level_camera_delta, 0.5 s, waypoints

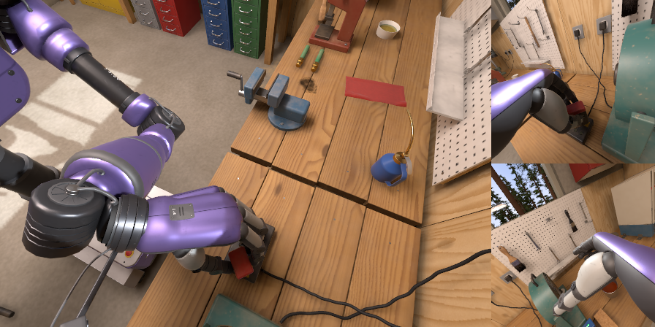R -230 269 -223, 87 47 14, 20 -6 -98, 168, tips 26 -19 216, 37 182 218, 7 183 219, -22 184 213, -49 181 180. L -18 540 34, 33 90 -27, -89 21 -40, 35, tips 26 -51 217, 37 -112 219, 7 -111 219, -22 -106 213, -49 -110 191. Camera 681, -1 89 46, 100 1 0

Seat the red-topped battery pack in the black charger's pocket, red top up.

R500500500 L509473518500540500486t503474493i499515496m500507497r500500500
